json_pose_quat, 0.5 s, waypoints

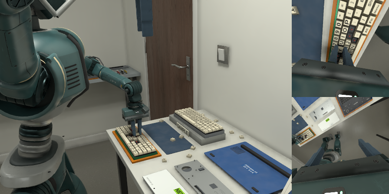R 330 -254 552, 0 0 -100, 0 -100 0, 110. L 316 290 48, 0 0 -100, -96 -27 0, 17. Base. Camera 275 -852 599, 8 94 -32, 99 -10 -6
{"right": {"position": [0.330, -0.254, 0.552], "rotation": [0.000, -1.000, 0.000, 0.000], "gripper": 0.110}, "left": {"position": [0.316, 0.290, 0.048], "rotation": [0.000, -0.797, 0.604, -0.001], "gripper": 0.017}, "base": [0.000, 0.000, 0.000]}

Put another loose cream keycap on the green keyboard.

{"right": {"position": [0.330, -0.254, 0.551]}, "left": {"position": [0.317, 0.290, 0.043], "rotation": [-0.001, -0.797, 0.604, -0.001], "gripper": 0.009}}
